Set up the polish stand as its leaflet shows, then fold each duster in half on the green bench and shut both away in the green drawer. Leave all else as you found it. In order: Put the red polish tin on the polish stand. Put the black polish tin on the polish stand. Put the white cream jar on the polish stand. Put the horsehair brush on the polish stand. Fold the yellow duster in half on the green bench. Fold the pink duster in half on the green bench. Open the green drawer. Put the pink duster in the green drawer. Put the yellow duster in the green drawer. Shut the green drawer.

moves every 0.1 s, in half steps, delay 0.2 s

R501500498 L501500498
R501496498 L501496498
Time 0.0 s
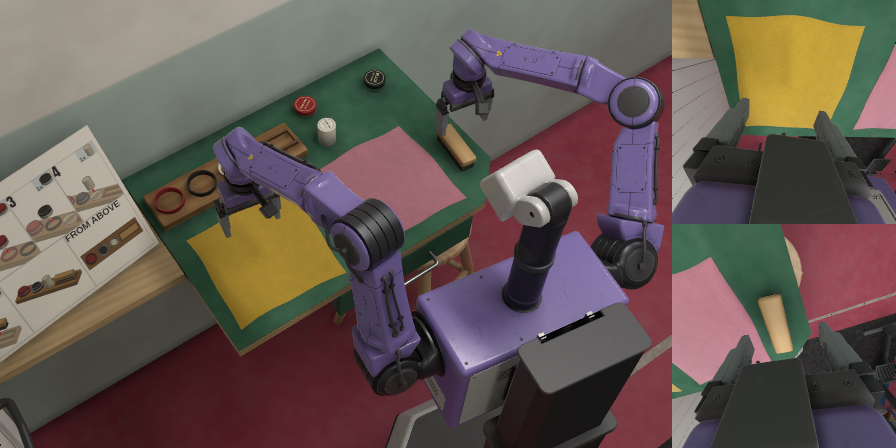C555 R564869568500600500591500541094e636805523 L453858496500600500591500542094e509782436

R501488498e496490502 L501486498e497488505
R501472498e496474502 L501472498e497474505
R501456498e496458502 L501456498e497458505
R502440497e494448501 L502440497e498448503
R502432497e496442499 L502432497e498444503
R501432498e496442499 L501434498e498442503
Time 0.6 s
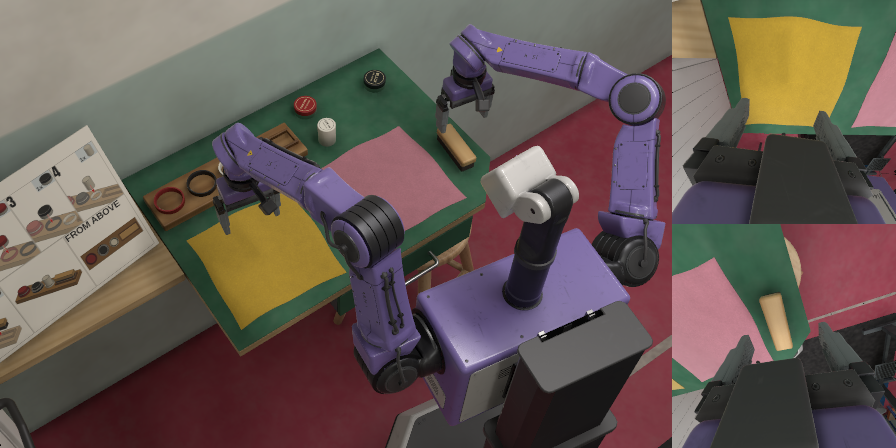C555 R564864568500600500591500541094e636800523 L452854496500600500591500542094e509777436

R501438498e494442501 L501438498e497442505
R501440498e496442502 L501440498e495442507
R503440499e496442502 L501438498e497442505
R503442499e496442502 L501442498e497442505
R503440499e496442502 L503440499e497442505
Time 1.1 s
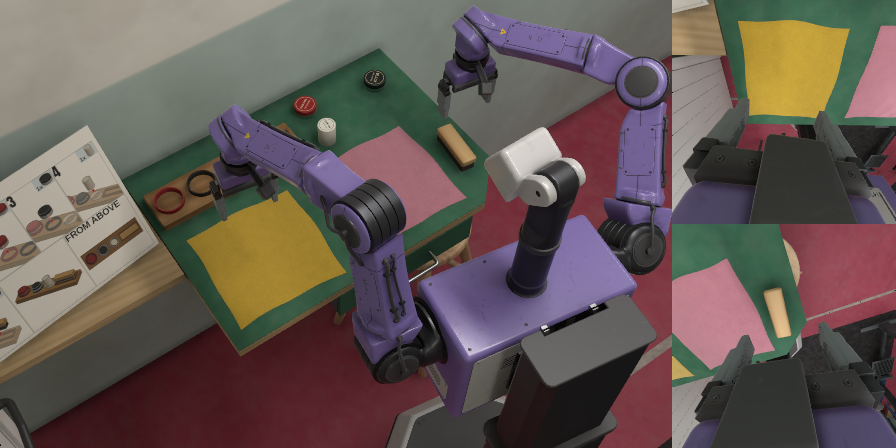C555 R564852568500600500591500541094e636788522 L452842496500600500591500542094e509765436

R501440498e496442502 L503440499e497442505
R501440498e495442504 L503440499e497442505
R501442498e495442504 L501442498e497442505
R501442498e495442504 L502442497e495442507
R502448497e495444504 L502448497e495442507
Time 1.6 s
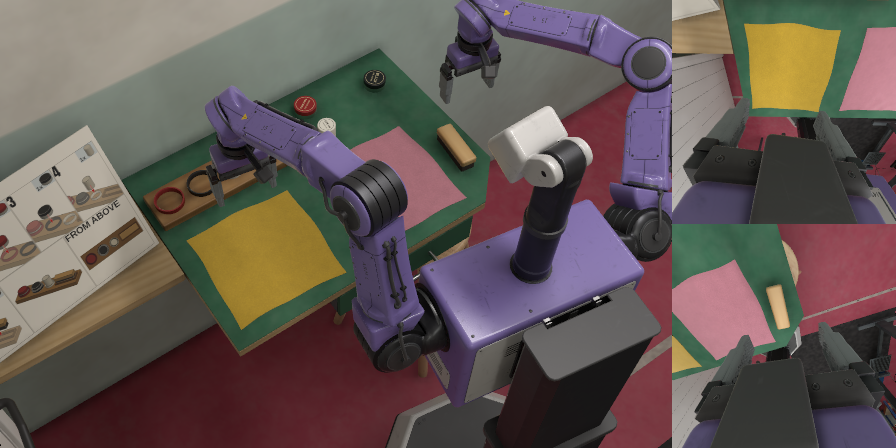C555 R564841568500600500591500541094e636777522 L453830496500600500591500542094e509754435

R502458497e497452505 L502458497e496448509
L501474498e496466509
hold
R501496498
hold
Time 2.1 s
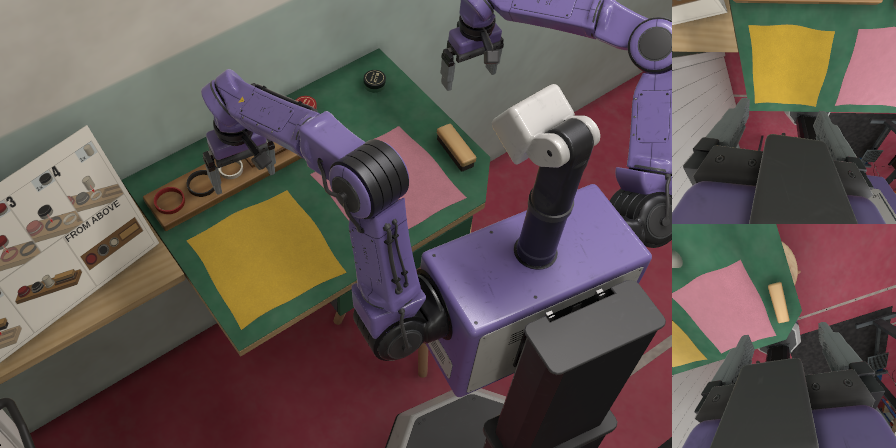C555 R564832568500600500591500541094e636768523 L453822496500600500591500542094e509745436

hold
hold
L504500498
L508510498497504498500
L521528497491510492500e478506511
L539554495483520486500e463510516
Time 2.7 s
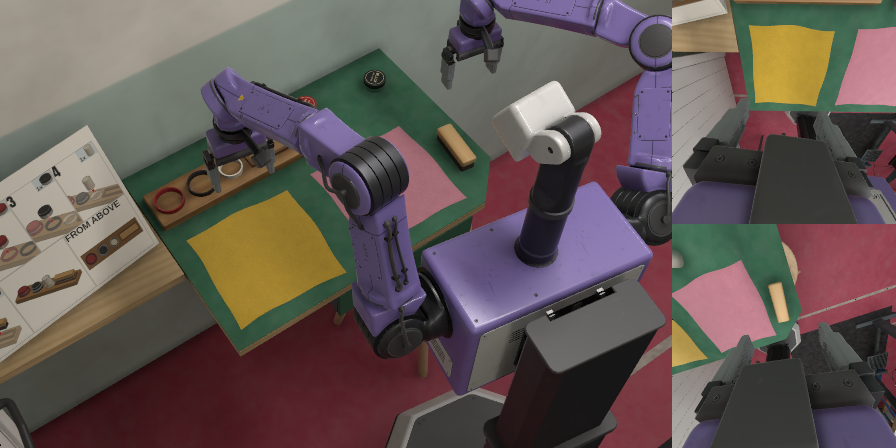C555 R564832568500600500591500541094e636768523 L453821496500600500591500542094e509745436

L559578492476530479500e445516520
L580598489470540473500e430524525
L597610482465550466500e415534529
L613614476463560462500e400544529
L622608470465570459500e390556529
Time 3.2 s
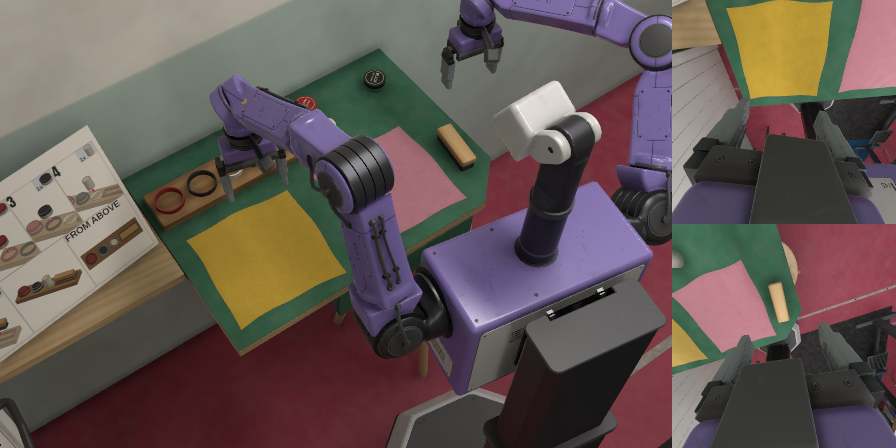C555 R564832568500600500591500541094e636768523 L462834495510598486596494527094e500748439

L627598466469578457500e383568527
L623580465478582458500e377580520
L613562468487584459500e376592512
L598544477499582463500e378602502
L577526487511578466500e383610490
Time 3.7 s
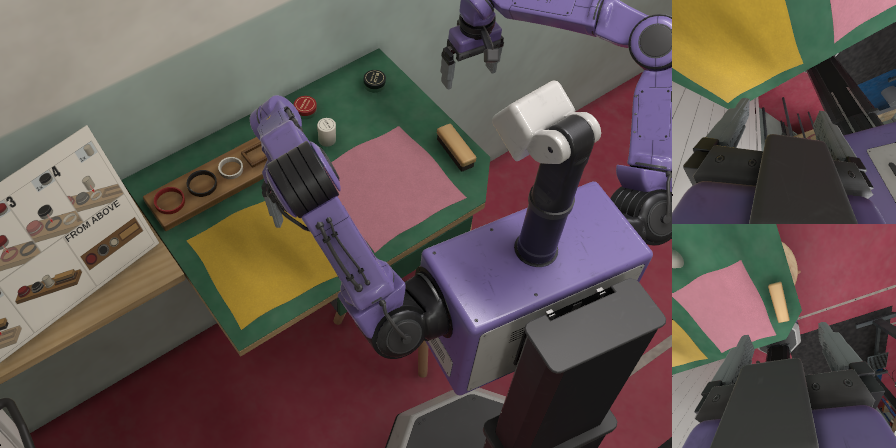C555 R564832568500600500591500541094e636768523 L485853489521588457594469484094e479760443

L556512499524572473500e392614477
L531498511533562479500e403614465
L504486522542552485500e413612453
L481476528546540493500e426608445
L459470532549528499500e438600438
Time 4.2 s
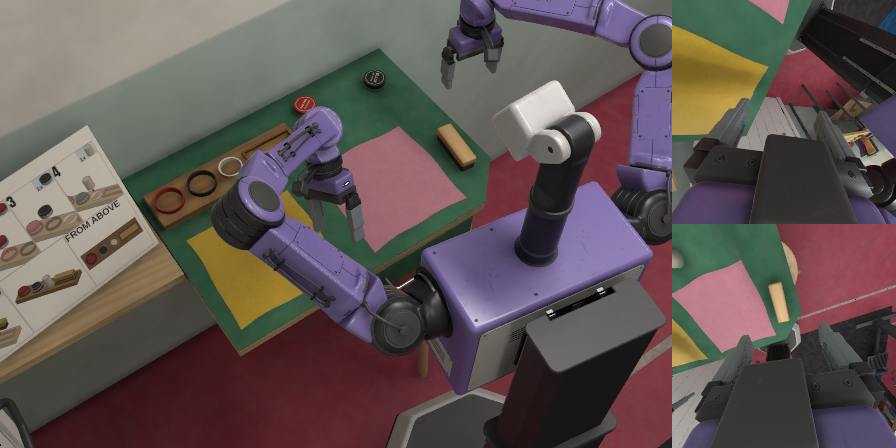C555 R564832568500600500591500541094e636768523 L497857488515588456567458439094e458780438

L443468531549516507500e450590435
L431464526545508512500e461578432
L428464521541500514500e472564438
L428466514535496516500e481550443
L436470509529494515500e487540455
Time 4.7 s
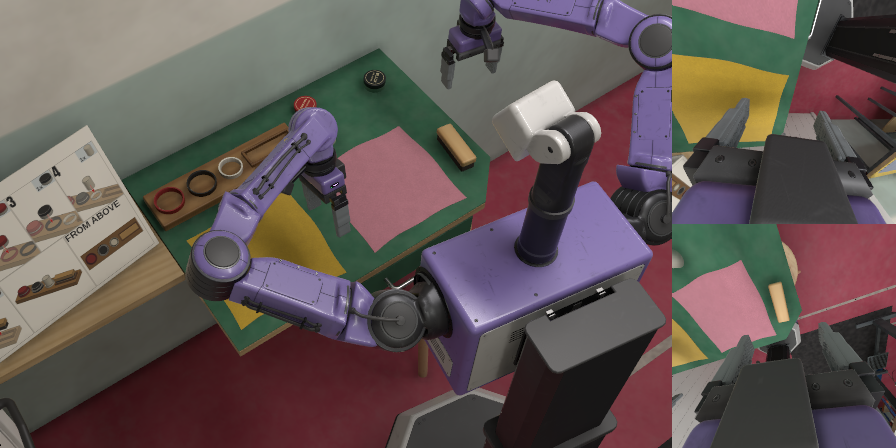C555 R564832568500600500591500541094e636768523 L489852494509598482555480419094e448797425

L449478504521494515500e492528466
L464484502515496510500
hold
hold
hold
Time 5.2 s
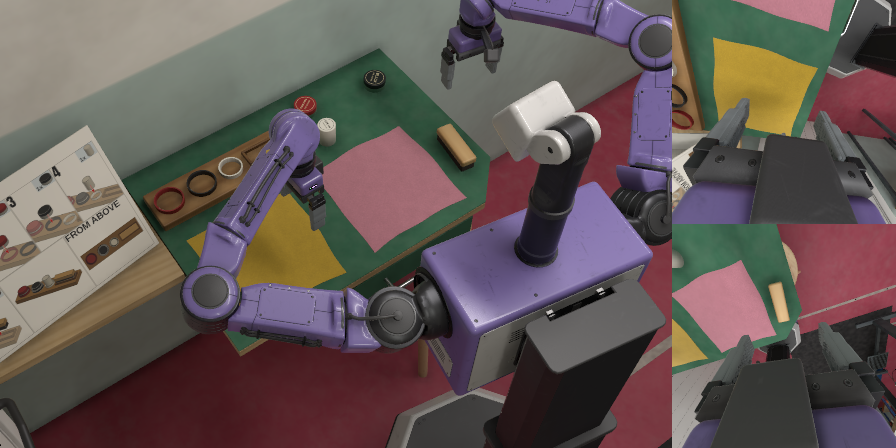C555 R564832568500600500591500541094e636768523 L478847496501600499559499419094e447802418

L501500498
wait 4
L502500497
hold
L503500495
hold
hold
hold
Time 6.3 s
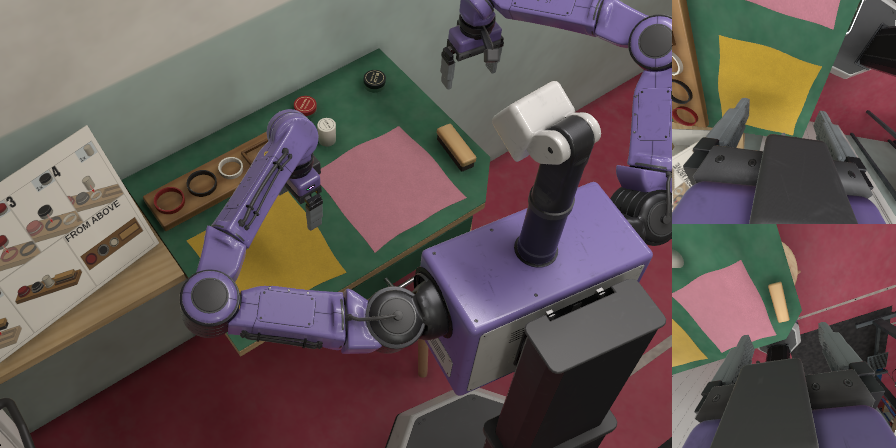C555 R564832568500600500591500541094e636768523 L477846496500600500559500419094e447802417

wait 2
R503502502502502501500
R504506508503506502500
R507510514507510505500
R509516523510516507500
R512520532512522511500e521520515
R513524541515528513500e529528518
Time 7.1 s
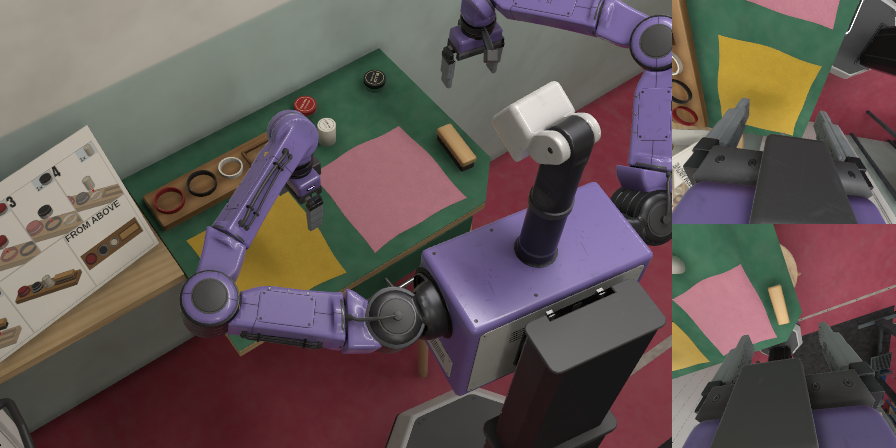C555 R565833570499600502593500537094e637769523 L477846496500600500559500419094e447802417

R513528548516532518500e535534519
R514530553519536522500e541536518
R515530559522542527500e548540515
R515530563524546533500e553544514
R515528566522552539500e559550513
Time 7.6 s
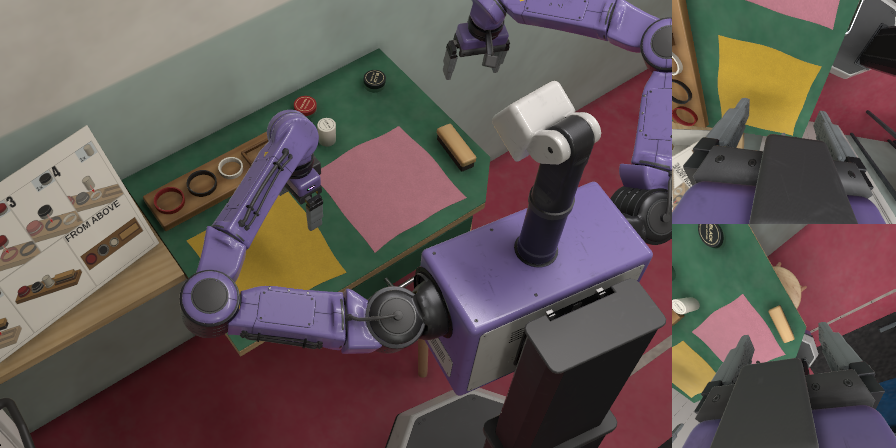C555 R567838579489598514598508518094e644774526 L477846496500600500559500419094e447802417

R514526568522554546500e563554511
R514520568520556552500e568560507
R515516563519558561500e574564502
R515506559516558569500e579566494
R519496554513558577500e581570488
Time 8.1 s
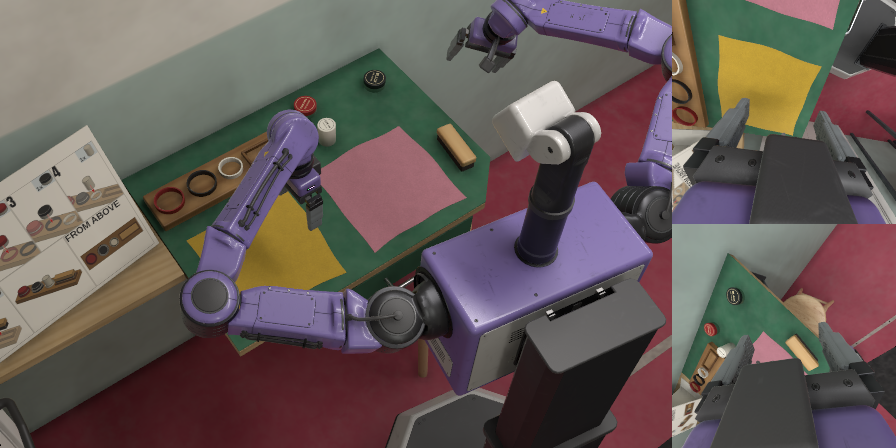C555 R569843592470589535592536486094e657784527 L477846496500600500559500419094e447802417

R522486546510554582500
R522472539508550588500
R522454532509542593500
R517428524515528595500
R507392514526510593500 L501500498
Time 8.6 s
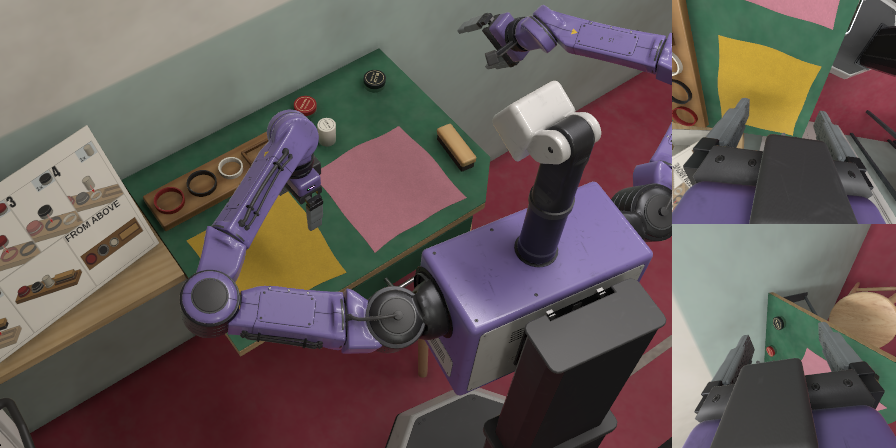C555 R573840602446563556552577463094e672797524 L477846496500600500559500419094e447802417

R491358496542486584500e546540468
R472342466555462569500e531524475
R459350429560440551500e518510484
R455382392559426531500e513508487
R460430364550416508500e512510489
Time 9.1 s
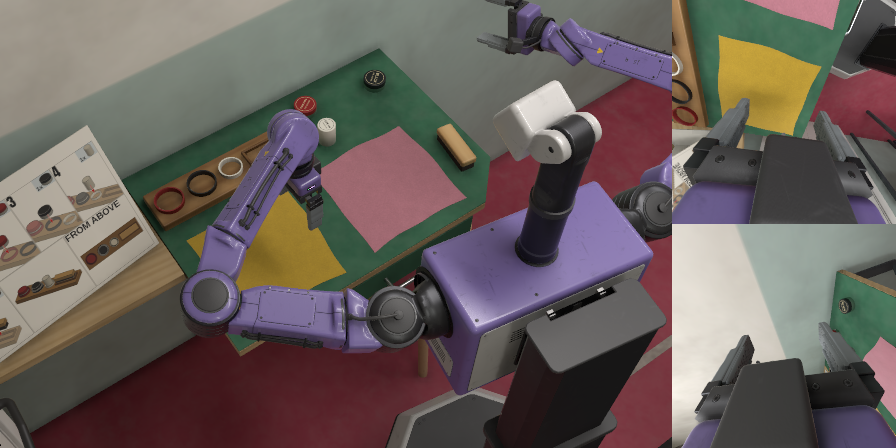C555 R571816601420512559506599487094e682805517 L477846496500600500559500419094e447802417

R473484351542412485500e511512491
R492536352532414464500e506508495
R516582366522422443500e506506495
R542618388516434426500e507504493
R569642416511450413500e506506495
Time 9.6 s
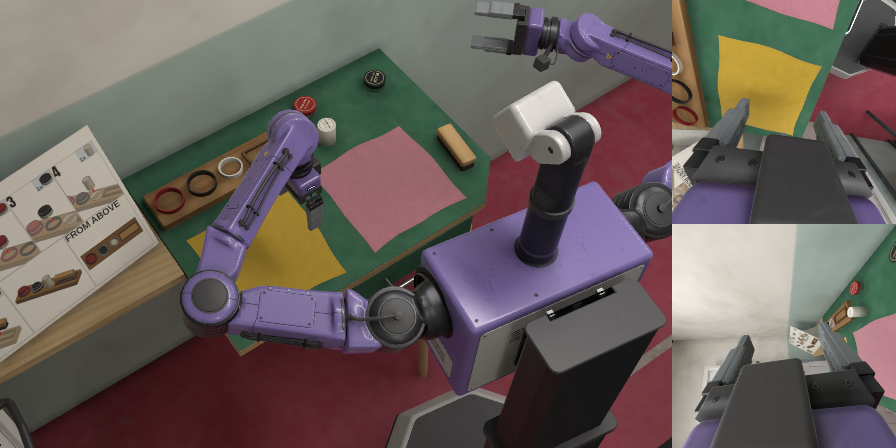C555 R566811575401508511510598518094e685807514 L477846496500600500559500419094e447802418

R595652449509464405500e502500497
R617652481510480400500e501500498
R637640509511494399500e501500498
R649622529513506400500e500500500
R655600543515516404500
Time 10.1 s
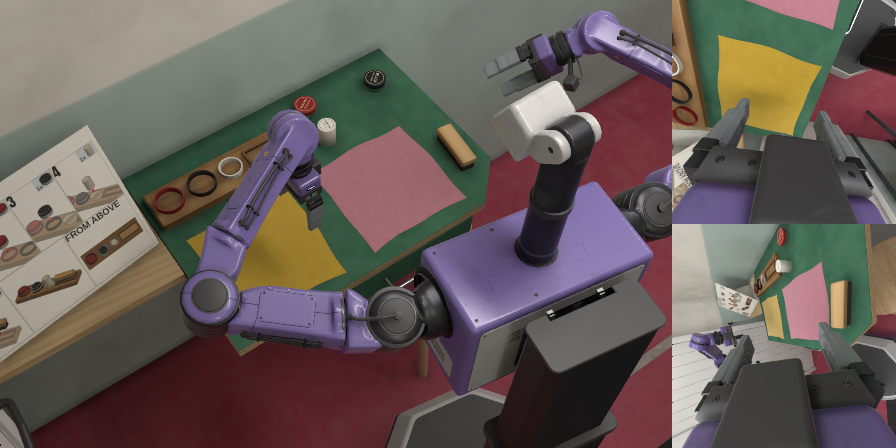C555 R582838565422562491557576531094e687808512 L477846496500600500559500419094e447802417

R655576553518522410500
R650556554519526419500
R640536554520528429500e502504501
R626522550520528439500e499504502
R609510543518526449500
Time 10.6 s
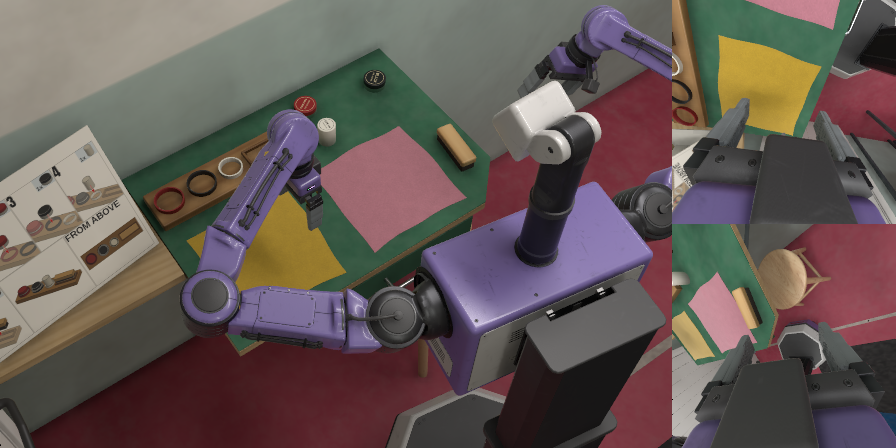C555 R610853574467594506592530526094e688808511 L477846496500600500559500419094e447802418

R589502536517522458500
R567498526514516469500
R545496519510510478500
hold
R512498503
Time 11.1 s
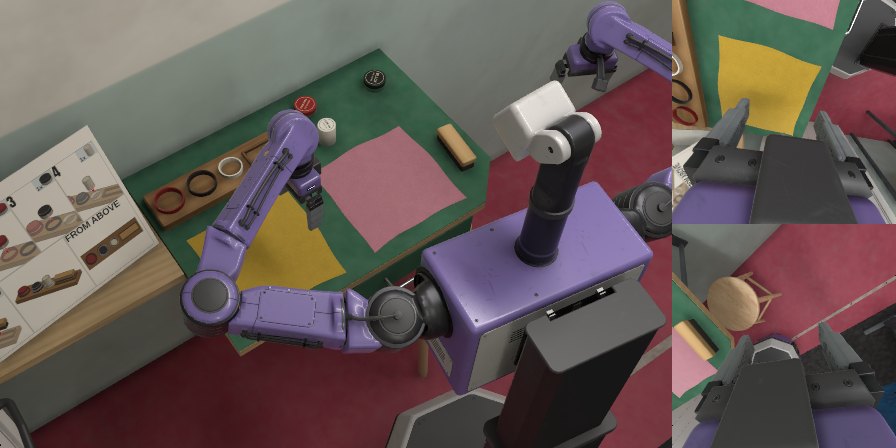C555 R627854581495598518599502514094e689809510 L477846496500600500559500419094e447802418

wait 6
R502500497
hold
hold
hold
hold
B496500503
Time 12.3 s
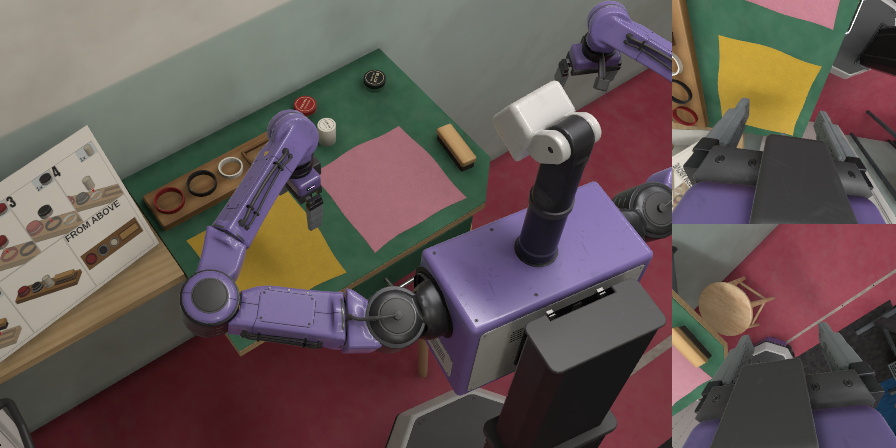C555 R628854581498598519599500513094e689809510 L477846496500600500559500419094e447802418

B488500510
R501500496 B477500519
B467499528
R500496490 B457499535
B449498542
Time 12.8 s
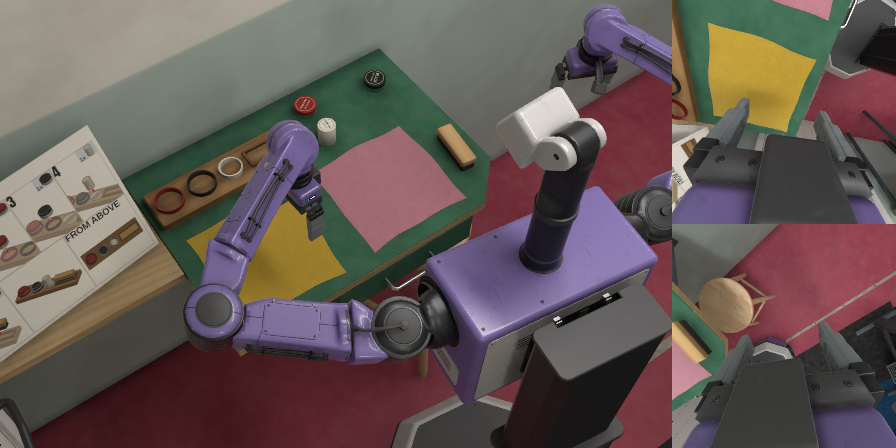C555 R625854576497598519598500518094e688809507 L478847484500600500562500422094e451802404

L501500496 B441498547
B436497552
L503498494 B431497555
R500502500 B427496558
B427496559
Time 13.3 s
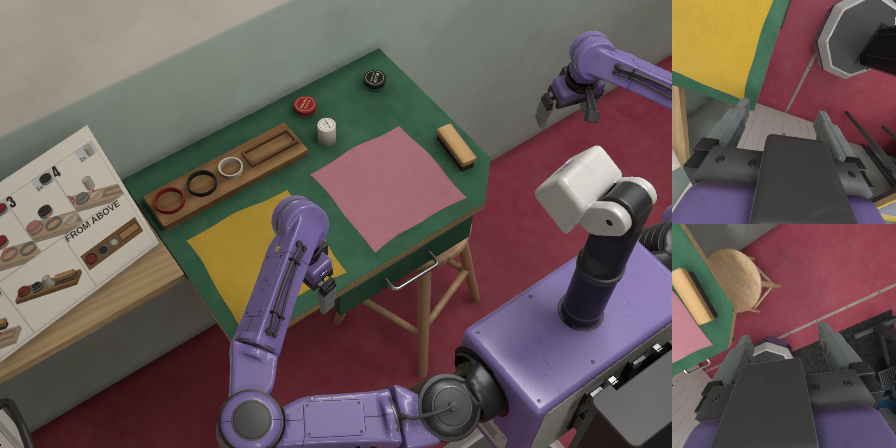C555 R613853554493598519594500535094e687809499 L484846438500600500575500434094e471802356

B428496558
R511506507 B431496554
B435497551
B441497547
R497498495 B447498541
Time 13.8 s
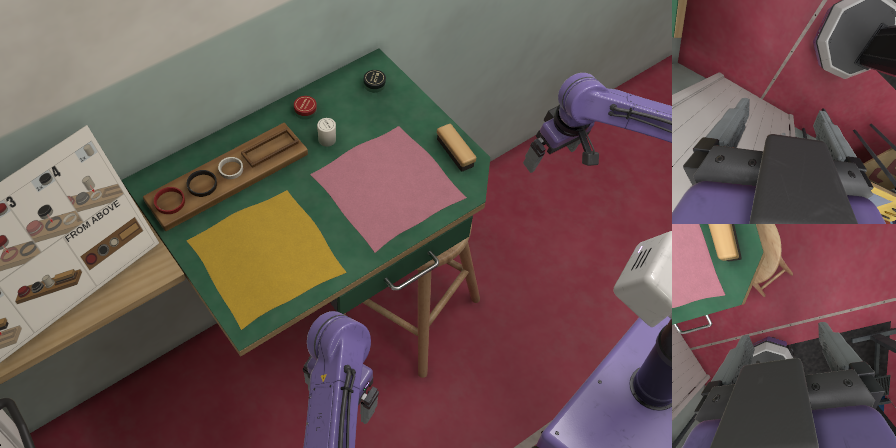C555 R605854527490598517585500553094e688809487 L502846387500600500587500450094e505802304

B456498536
R504500498 B465499528
L504500507 B475499520
B486499510
R501510513 L500502515 B497499504
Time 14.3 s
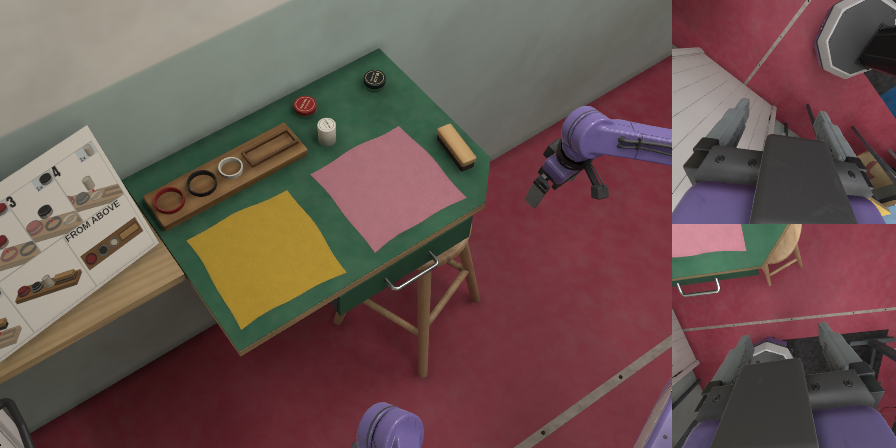C555 R602853508488598516578499563094e690809480 L517846357500600501592501461094e531802276

B507499500
B515499501
B524500503
B532500505
B541500504
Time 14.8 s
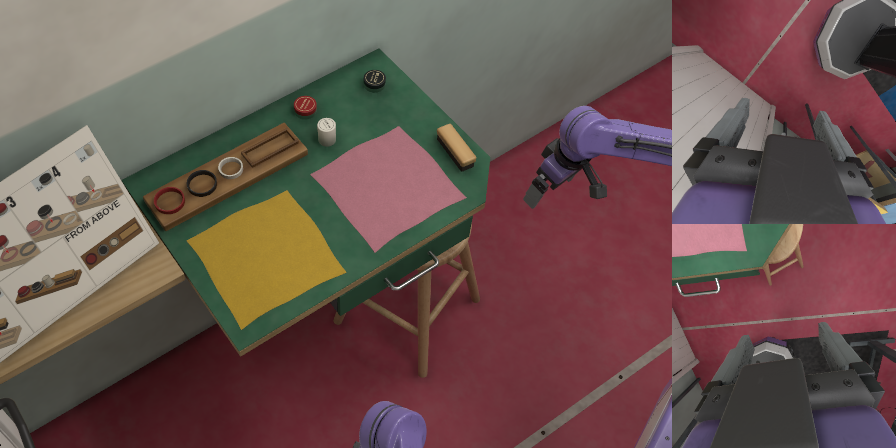C555 R599854513488598515578500563094e687809483 L514846362500600500592500461094e527802279

B548500504
B554500504
B560500504
B565500503
B569500503
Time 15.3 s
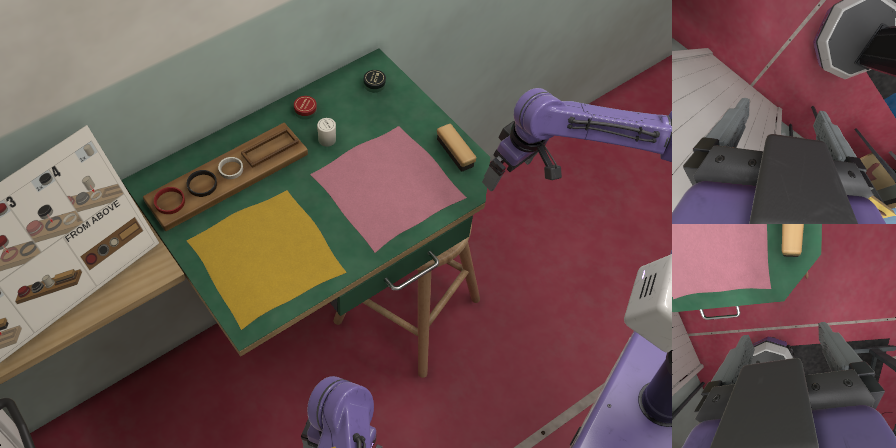C555 R576854526488598516577500563094e665809497 L493846374500600500593500462094e507802292

B572500503
B574500504
R502500499 B575500504
B575500504
B574500503
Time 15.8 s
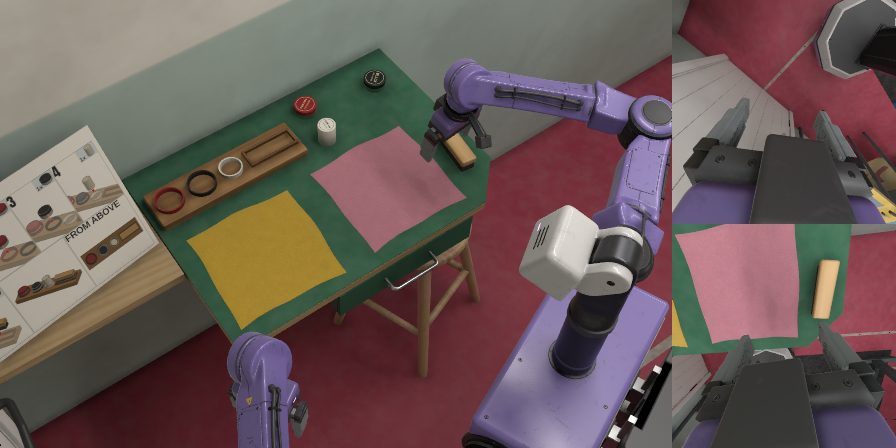C555 R544852544488598516577499564094e633809518 L462846391500600501593500463094e477802312

B572500503
B569500502
B565501504
B559501504
B553501502
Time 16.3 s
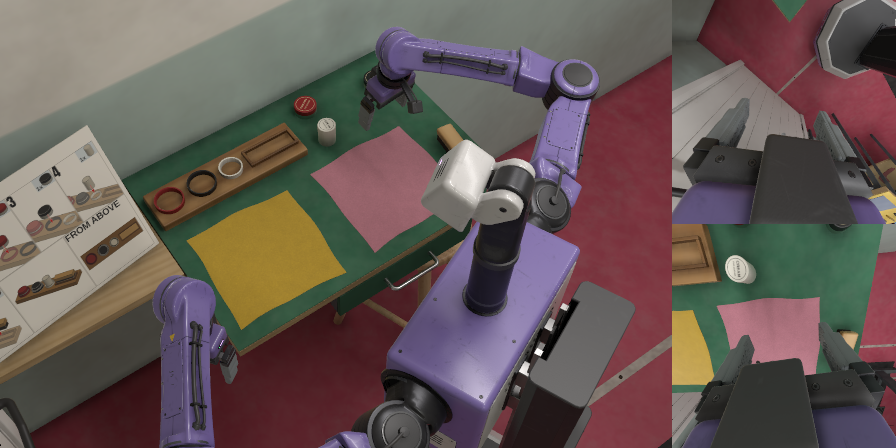C555 R513854566487598515576500565094e601809539 L431846413500600500593500464094e447802330

B546500499
B539500499
B531500500
B522500502
B514500501
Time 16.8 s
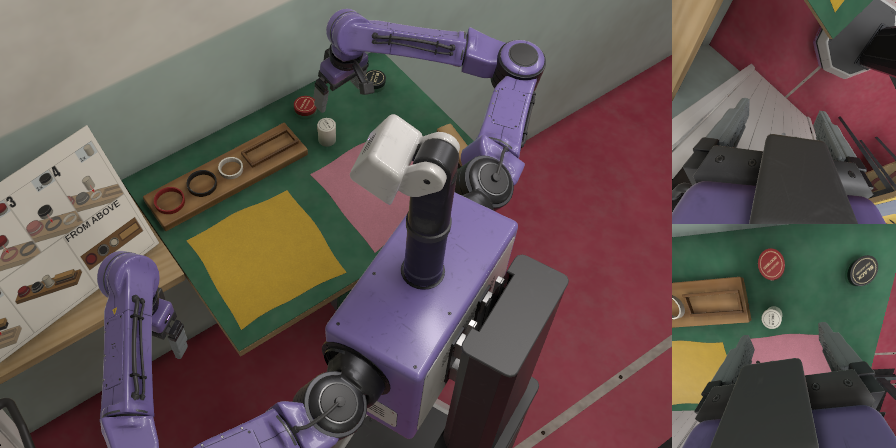C555 R493855579487598515576500565094e581809551 L413846425500600500593500464094e428802342

hold
hold
hold
hold
hold
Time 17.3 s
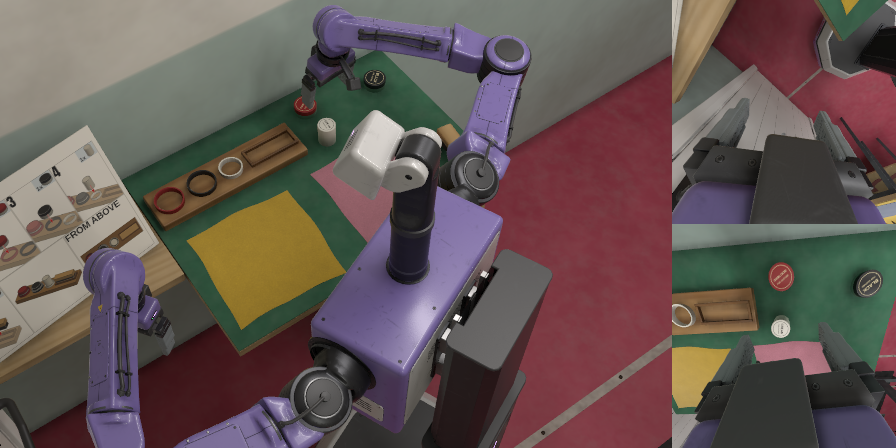C555 R490854580487598515576500565094e578809553 L410846426500600500593500464094e426802344

L498502501
hold
hold
hold
hold
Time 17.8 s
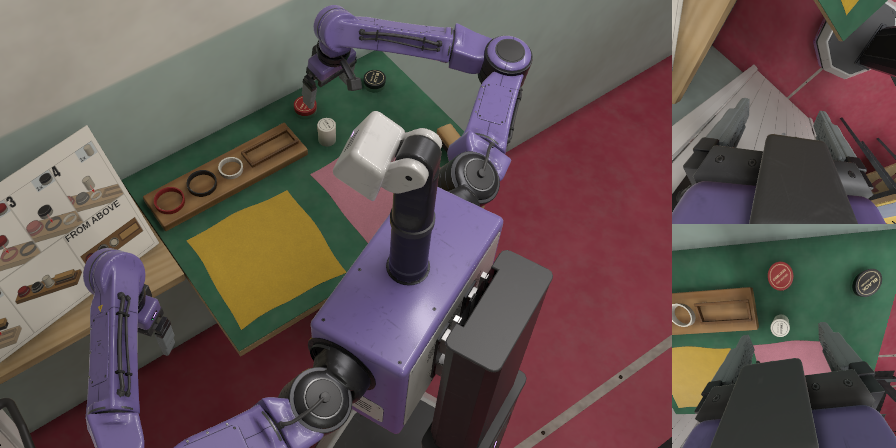C555 R490854579487598515576500565094e578809553 L410846426500600500593500464094e426802344

hold
hold
E497498
E479489
E452474
E428461
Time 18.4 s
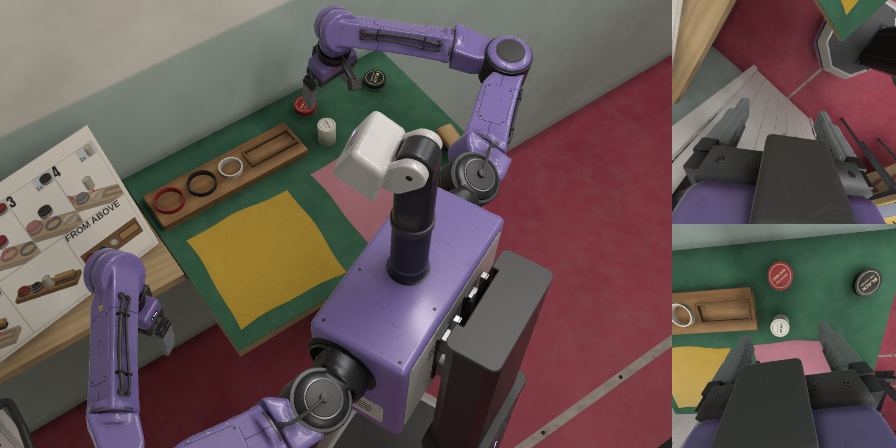C555 R490854579487598515576500565094e578809553 L410846426500600500593500464094e426802344

E423459
E441469
hold
hold
hold
